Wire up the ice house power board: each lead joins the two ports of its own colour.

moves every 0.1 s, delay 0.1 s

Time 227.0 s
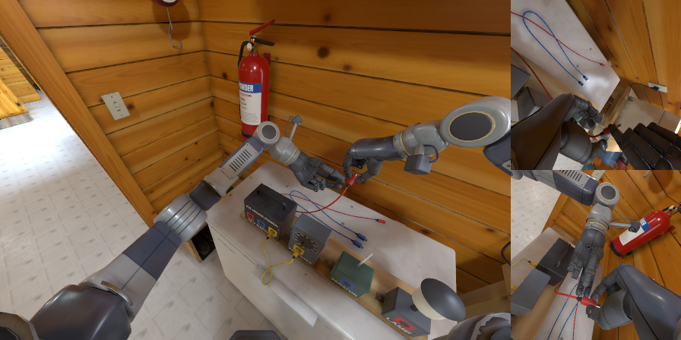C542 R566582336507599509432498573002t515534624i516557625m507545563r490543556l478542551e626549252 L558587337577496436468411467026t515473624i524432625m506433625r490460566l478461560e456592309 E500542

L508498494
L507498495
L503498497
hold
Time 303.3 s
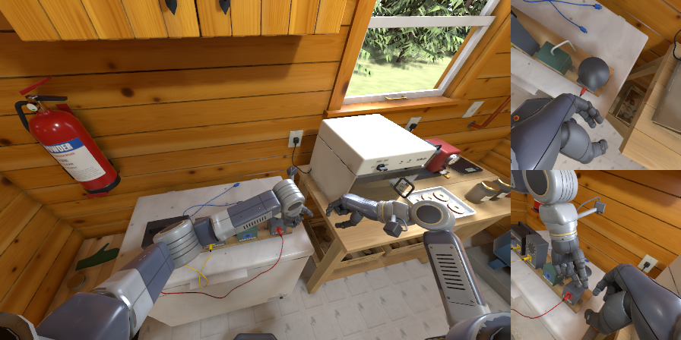C542 R566626331464593504451477584014t515527624i515568625m507544574r490540566l479539559e601619239 L548639345579561508559429462026t515474625i524433625m506432626r490460566l478461560e453605302 E500542

R521484486497508498500 L525458505508513505500e526467513
R519486487497508498500 L522463504507512505500e524470509
R515488490497507499500 L518470502506510504500e520475506
R511490492498505499500 L514476501505507502500
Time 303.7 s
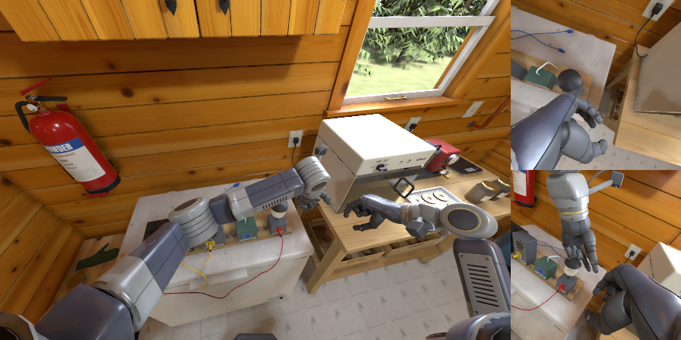C542 R576620325467594505462482591014t515527624i515568625m507544574r490540566l479539559e603617234 L559622347574568500555440442026t515474625i524433625m506432626r490460566l478461560e464591308 E500542

R507493494 L508484500503504501500
L502492500
hold
hold
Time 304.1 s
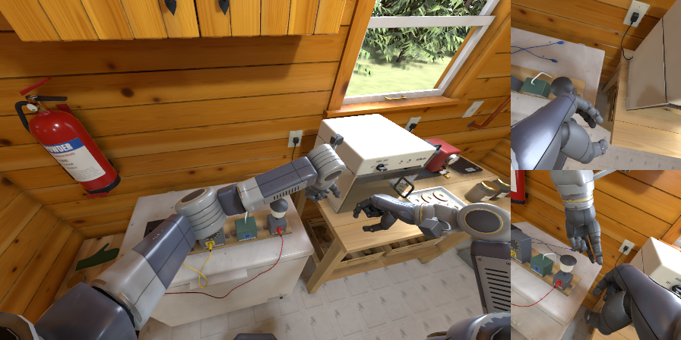C542 R580617323468595505466484593014t515527624i515568625m507544574r490540566l479539559e605615233 L563614348572570498552444436026t515474625i524433625m506432626r490460566l478461560e469586309 E500542

hold
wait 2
L498500498
hold
L498499498
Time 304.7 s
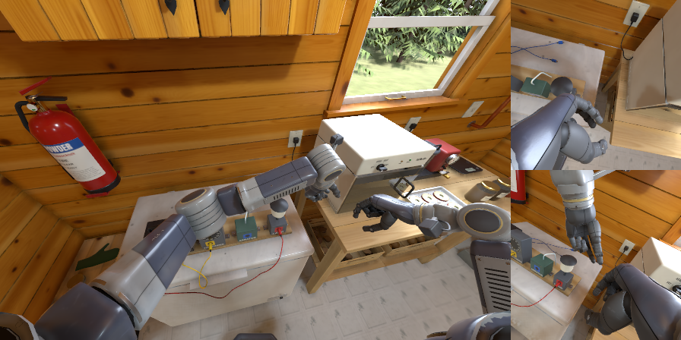C542 R579617323468595505466484593014t515527624i515568625m507544574r490540566l479539559e605615233 L563615348572569498552444436026t515474625i524433625m506432626r490460566l478461560e469586309 E500542

hold
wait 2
B501499505
B502497514
B504494524
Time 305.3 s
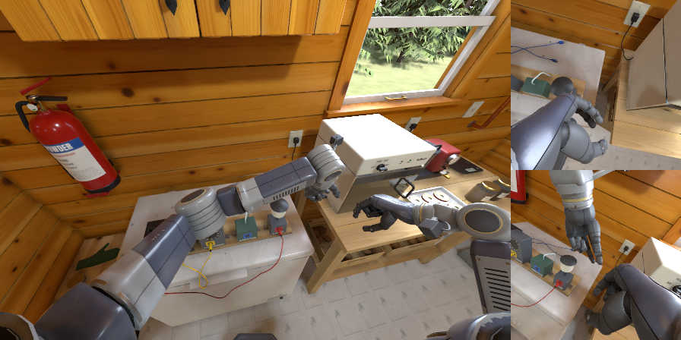C542 R579617323468595505466484593014t515527624i515568625m507544574r490540566l479539559e605615233 L563615348572569498552444436026t515474625i524433625m506432626r490460566l478461560e469586309 E500542

B506492533
B508491542
L499500500 B509489550
B511487557
